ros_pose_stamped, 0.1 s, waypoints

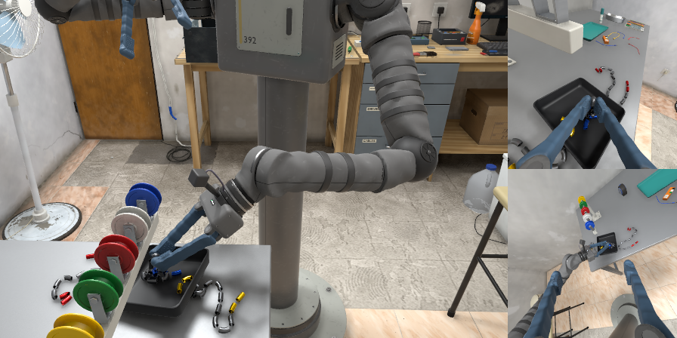R 422 -93 1192, 52 50 -69, 25 -86 -44, 124. L 639 37 857, 60 -58 -56, -70 -72 0, 7. Camera 1062 444 1361, -77 -40 -50, -45 89 -1
right_pose: {position: {x: 0.4224, y: -0.0928, z: 1.1922}, orientation: {x: -0.918, y: -0.055, z: -0.298, w: 0.255}}
right_gripper: {position: 0.1240}
left_pose: {position: {x: 0.6389, y: 0.0370, z: 0.8570}, orientation: {x: 0.817, y: -0.332, z: 0.436, w: 0.176}}
left_gripper: {position: 0.0067}

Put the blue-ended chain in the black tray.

left_pose: {position: {x: 0.6386, y: 0.0373, z: 0.8547}, orientation: {x: 0.818, y: -0.332, z: 0.436, w: 0.175}}
left_gripper: {position: 0.0000}
